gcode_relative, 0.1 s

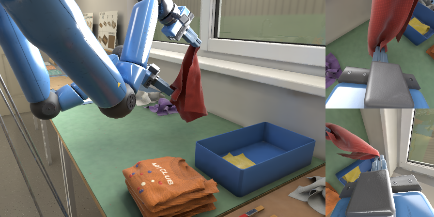R 613 7 1145, 79 0 -62, 62 0 79, 2. L 576 106 959, 62 -52 -58, -72 -67 -16, 2. Base. Camera 41 -688 1209, 51 80 -32, 84 -54 0

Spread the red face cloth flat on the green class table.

T1 G91 G1 X0.3 Y-0.9 Z-2.2 A-0.3 B0.4 C0.0 S3.1
T2 G91 G1 X1.4 Y7.2 Z2.6 A2.1 B-0.4 C-1.0 S0.2
